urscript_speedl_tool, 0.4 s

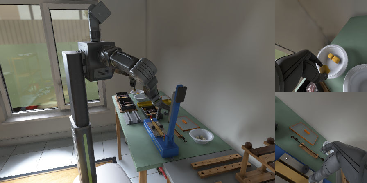R 160 510 1001, 0 100 0, 98 0 17, 74, tips 13 -4 105, 20 83 106, 6 83 105, -9 34 55, -18 33 50. L -45 561 1757, 0 99 -11, 1 -11 -99, 10, tips 12 -23 105, 12 -55 105, 6 -37 58, -8 -34 52, -18 -33 47. Base. Camera 652, -1 32 95, 100 2 0

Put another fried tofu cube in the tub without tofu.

speedl(in_tool([0.000, 0.000, 0.000, 0.00, 0.00, 0.00]), a=5) # right
rq_move(19) # right
set_thumb([0.000, 0.000, 0.000]) # right
set_index([0.000, 0.000, 0.000]) # right
set_middle([0.000, 0.000, 0.000]) # right
set_ring([0.000, 0.000, 0.000]) # right
set_little([0.000, 0.000, 0.000]) # right
speedl(in_tool([-0.053, 0.116, -0.001, -0.01, -0.09, 0.71]), a=5) # left
rq_move(255) # left
set_thumb([0.000, 0.000, 0.000]) # left
set_index([0.000, 0.000, 0.000]) # left
set_middle([0.000, 0.000, 0.000]) # left
set_ring([0.000, 0.000, 0.000]) # left
set_little([0.000, 0.000, 0.000]) # left
set_base([0.000, 0.000, 0.000])
